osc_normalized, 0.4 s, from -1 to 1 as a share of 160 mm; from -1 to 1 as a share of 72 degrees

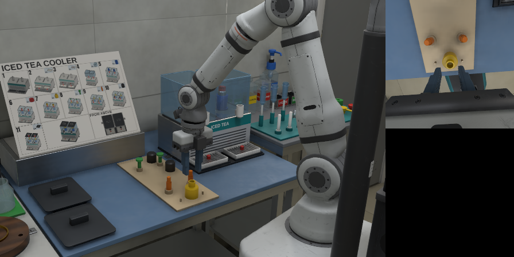R 445 61 99, 1 0 -100, -18 -98 0, 34. Camera -405 960 691, 64 -68 -35, -72 -69 2

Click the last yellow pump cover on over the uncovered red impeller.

[0.004, -0.006, -0.109, 0.000, 0.000, 0.000, 0.38]
